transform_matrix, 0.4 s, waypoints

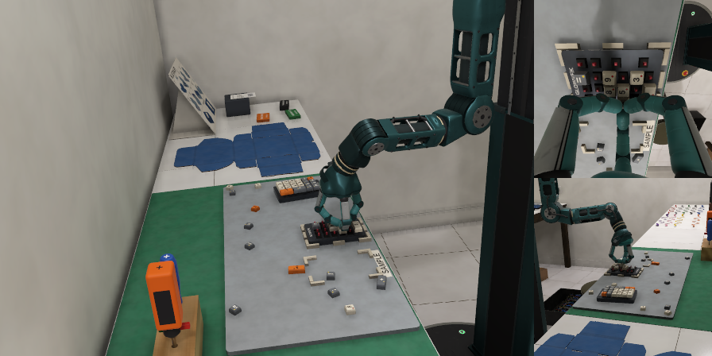R 394 -15 44, 0 0 -100, -77 64 0, 4, tips 0 -10 136, 9 5 136, -9 5 136. Base. Camera 787 1029 663, -19 -90 -39, -96 25 -9
matrix: -0.643 -0.766 0.000 0.394 -0.766 0.643 0.000 -0.015 0.000 0.000 -1.000 0.044; gripper: 0.004; thumb: 0.000 -0.010 0.136; index: 0.009 0.005 0.136; middle: -0.009 0.005 0.136
base: 0.000 0.000 0.000

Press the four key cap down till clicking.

matrix: -0.643 -0.766 0.000 0.394 -0.766 0.643 0.000 -0.015 0.000 0.000 -1.000 0.039; thumb: 0.000 -0.010 0.137; index: 0.009 0.005 0.137; middle: -0.009 0.005 0.137
